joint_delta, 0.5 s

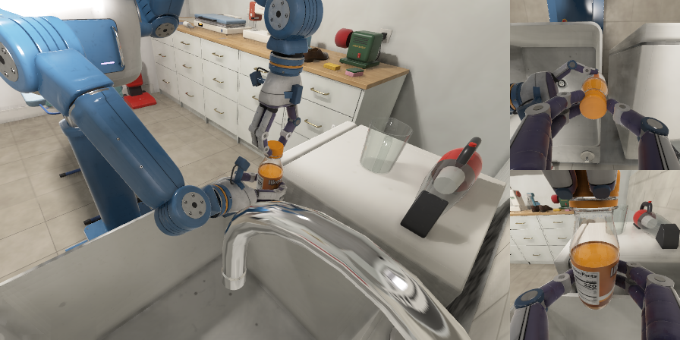R joints 94 -21 47 89 -68 -42, 612 195 93, -8 95 -29, 100 8 1, 47, tips 0 -32 145, 12 33 146, -12 32 146. L joints 138 -2 82 4 -55 -94, 611 202 197, -1 -3 -100, 5 100 -3, 30, tips 0 23 145, 12 -22 146, -12 -25 146. Torso joints 766. Camera 915 -158 469, -57 58 -59, 68 73 6

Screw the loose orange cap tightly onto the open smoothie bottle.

R500500491502502499485t500532488i500474493m500474493 L494500490497490299485t500471487i500522492m500525491
